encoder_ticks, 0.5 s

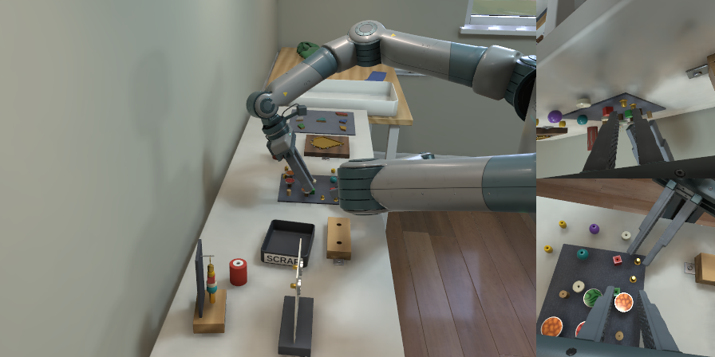R joints 98 35 -122 76 -60 91 -149, 581 -313 48, -50 -1 -87, -2 100 0, 36. L joints 76 -15 -113 104 13 -87 105, 498 -297 36, 75 -42 -51, 49 87 0, 22. Torso joints 702. Base. Camera 557 960 722, 9 -88 -46, -99 -11 1
3158,2450,665,2909,1367,3081,356,36,2911,1872,763,3234,2192,1053,3246,22,702,0,0,2048

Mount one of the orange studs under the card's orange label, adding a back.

3149,2449,665,2905,1363,3074,353,36,2890,1876,760,3226,2173,1056,3238,22,701,0,0,2048
